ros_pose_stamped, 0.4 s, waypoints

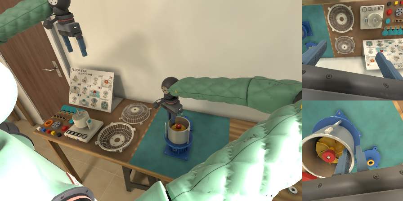R 673 -48 962, 0 0 -100, 31 95 0, 15. L 516 350 1334, 0 0 -100, 8 100 0, 110. Base. Camera 108 -363 1571, 64 49 -59, 56 -82 -8
right_pose: {position: {x: 0.6726, y: -0.0483, z: 0.9620}, orientation: {x: 0.155, y: 0.988, z: -0.001, w: 0.001}}
right_gripper: {position: 0.0152}
left_pose: {position: {x: 0.5156, y: 0.3496, z: 1.3343}, orientation: {x: 0.038, y: 0.999, z: -0.001, w: 0.001}}
left_gripper: {position: 0.1100}
base: {forward: 0.0000, left: 0.0000, turn_left: 0.000}

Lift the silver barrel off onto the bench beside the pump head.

right_pose: {position: {x: 0.6734, y: -0.0488, z: 0.9675}, orientation: {x: 0.156, y: 0.988, z: 0.000, w: 0.001}}
right_gripper: {position: 0.0000}
left_pose: {position: {x: 0.5160, y: 0.3496, z: 1.3342}, orientation: {x: 0.038, y: 0.999, z: -0.001, w: 0.001}}
base: {forward: 0.0002, left: 0.0000, turn_left: 0.000}
